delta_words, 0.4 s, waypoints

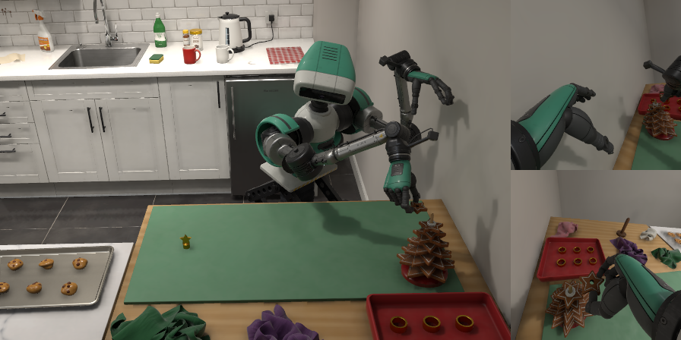R 412 860 1300, 36 91 -21, -49 0 -87, 17, tips 17 24 107, 17 68 108, 6 45 63, -10 43 56, -22 42 51. L 528 702 1647, 5 77 -64, -61 53 59, 96, tips 15 12 123, 21 -106 124, 4 -106 125, -12 -107 122, -28 -104 102. Base. Camera 1093, -1 49 87, 100 3 0

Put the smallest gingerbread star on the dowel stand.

R right 11 down 1 near 2 tipright 1 close 16t500503499i501494498m500500501r500499501l500500500 L left 1 tipaway 0t500500500 B499500500
